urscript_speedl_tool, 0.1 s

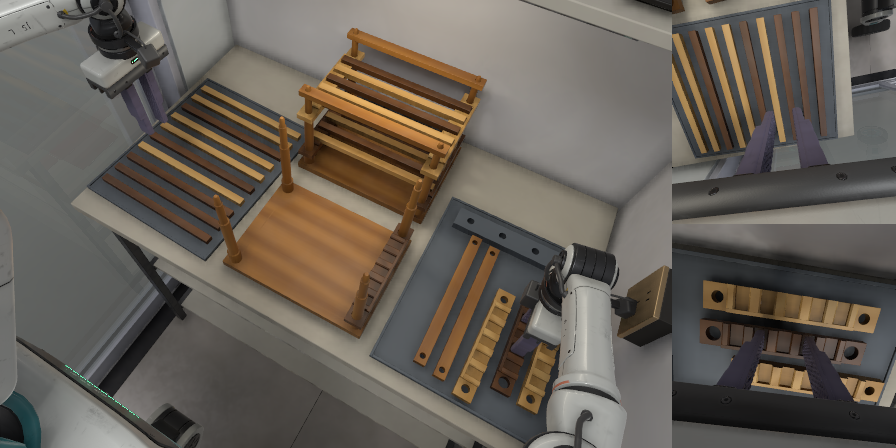R 375 815 257, 6 100 -3, -48 0 -87, 53. L -314 657 603, 0 100 0, -54 0 -84, 25. Base. Camera 846, 3 86 51, 100 -4 0

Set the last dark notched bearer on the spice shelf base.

speedl(in_tool([-0.003, -0.001, 0.002, 0.00, 0.00, 0.00]), a=5) # right
rq_move(183) # right
speedl(in_tool([0.000, 0.000, 0.000, 0.00, 0.00, 0.00]), a=5) # left
rq_move(206) # left
set_base([0.000, 0.000, 0.00])
